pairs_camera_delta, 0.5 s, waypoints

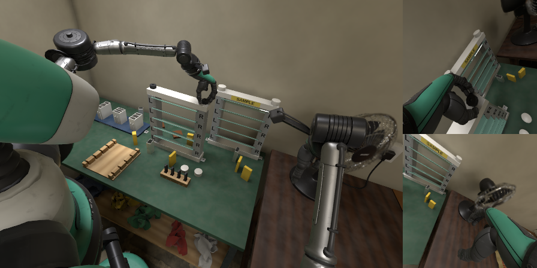R 263 96 506, -8 79 61, 64 -43 64, 66, tips 15 6 125, 23 87 126, 6 87 126, -10 40 66, -21 39 60. L 16 -145 802, -9 79 61, -80 30 -51, 34, tips 15 -23 124, 24 -72 125, 7 -72 125, -10 -40 61, -21 -39 55. Base. Camera 721, 10 -78 -62

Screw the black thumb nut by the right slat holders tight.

R: position x=+0 y=+0 z=-1 rotation rx=-0.3 ry=+0.4 rz=+0.1 grip=-1 thumb thumb_x=+0 thumb_y=+0 thumb_z=+0 index index_x=+1 index_y=-1 index_z=+0 middle middle_x=+1 middle_y=-1 middle_z=+0 ring ring_x=+0 ring_y=+0 ring_z=-1 little little_x=+0 little_y=+0 little_z=+0 | L: position x=+0 y=+0 z=+1 rotation rx=+5.5 ry=-45.2 rz=-35.1 grip=+1 thumb thumb_x=+0 thumb_y=+1 thumb_z=+0 index index_x=+0 index_y=-1 index_z=+0 middle middle_x=+0 middle_y=+0 middle_z=+0 ring ring_x=+0 ring_y=-1 ring_z=+5 little little_x=+0 little_y=+0 little_z=+4 | base forward=+0 left=+1 turn_left=+0.0
